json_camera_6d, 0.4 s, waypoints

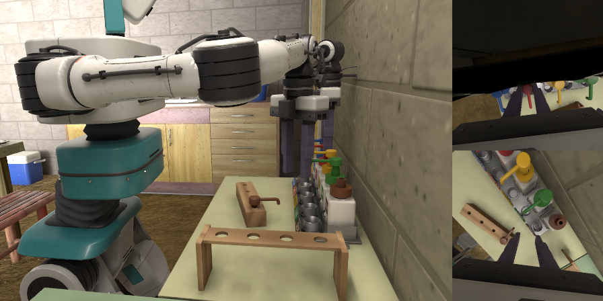R 159 43 739, 3 97 23, 58 17 -80, 42. L 288 -13 934, 4 97 23, -18 23 -96, 26. Base. Camera 359, -3 -97 -23
{"right": {"position": [0.159, 0.043, 0.739], "rotation": [0.815, -0.155, 0.559, 0.579, 0.171, -0.797], "gripper": 0.042}, "left": {"position": [0.288, -0.013, 0.934], "rotation": [0.982, 0.001, -0.187, -0.182, 0.229, -0.956], "gripper": 0.026}, "base": [0.000, 0.000, 0.000]}

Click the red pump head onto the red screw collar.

{"right": {"position": [0.115, 0.053, 0.761], "rotation": [0.016, -0.224, 0.974, 1.000, -0.006, -0.018], "gripper": 0.042}, "left": {"position": [0.289, 0.002, 0.937], "rotation": [0.983, 0.010, -0.185, -0.183, 0.229, -0.956], "gripper": 0.001}, "base": [0.000, 0.000, 0.000]}
